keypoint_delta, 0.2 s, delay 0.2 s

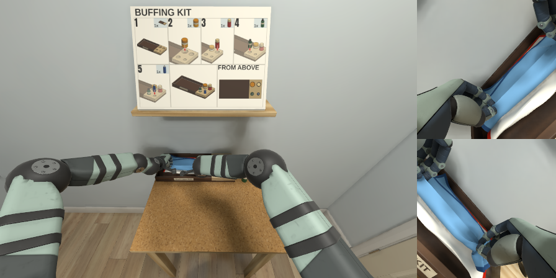R -44 585 493, -4 97 22, 1 -22 97, 0, tips 16 39 101, 18 50 104, 3 38 105, -11 40 102. L -209 585 506, 6 97 22, -1 22 -98, 0, tips 14 -37 103, 18 -49 105, 4 -45 105, -10 -43 102. Base. Head 0 38. Camera 632, 0 62 78, 100 0 0

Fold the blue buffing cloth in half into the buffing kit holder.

R500490503500499507500495515t498502499i500500500m501497498r500500500 L500488502501497514501494513t500494498i500503499m500503499r500500500 B500500500 E499501
